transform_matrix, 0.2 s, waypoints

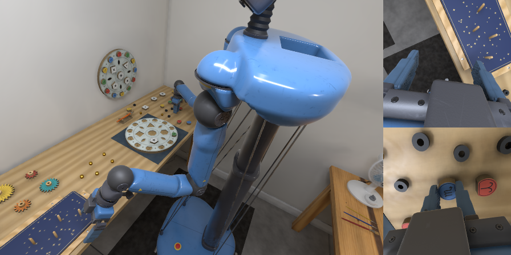R 441 -539 23, 0 0 -100, -10 -99 0, 29. L 356 487 187, 36 38 -85, 72 -70 0, 94. Base. Camera 27 706 880, 17 -78 -61, -94 -32 15
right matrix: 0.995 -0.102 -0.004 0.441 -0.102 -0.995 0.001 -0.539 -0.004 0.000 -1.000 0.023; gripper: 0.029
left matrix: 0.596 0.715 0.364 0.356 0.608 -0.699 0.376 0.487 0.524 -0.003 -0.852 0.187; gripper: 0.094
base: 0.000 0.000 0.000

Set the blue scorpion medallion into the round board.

right matrix: 0.995 -0.103 -0.004 0.439 -0.103 -0.995 0.001 -0.530 -0.004 -0.001 -1.000 0.044; gripper: 0.017
left matrix: 0.603 0.710 0.363 0.356 0.606 -0.704 0.370 0.487 0.518 -0.003 -0.855 0.187
